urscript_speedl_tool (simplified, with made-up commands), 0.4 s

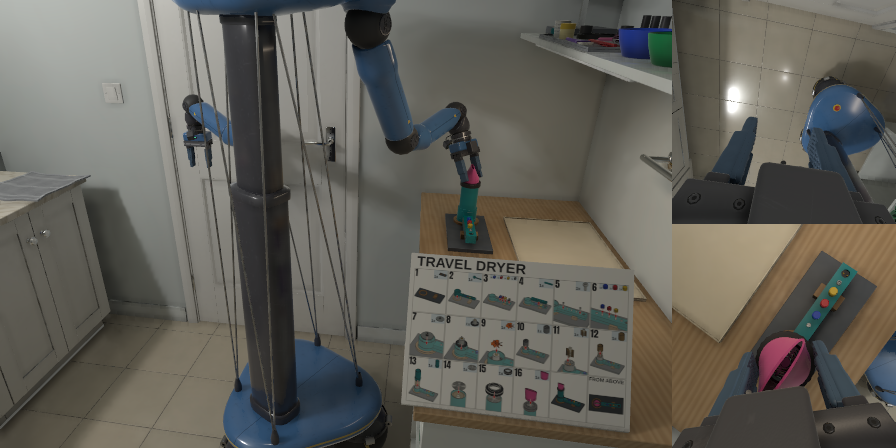R 463 540 1560, 26 90 -36, -81 1 -58, 61. L -520 557 1767, 0 100 0, 98 0 -18, 56. Base. Camera 1547, 0 42 91, 100 0 0

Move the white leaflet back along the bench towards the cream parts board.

right: speedl(in_tool([0.016, -0.002, -0.033, 0.02, -0.01, 0.01]), a=5)
right: rq_move(90)
left: speedl(in_tool([0.000, 0.000, 0.000, 0.00, 0.00, 0.00]), a=5)
left: rq_move(102)
set_base([0.000, 0.000, 0.000])
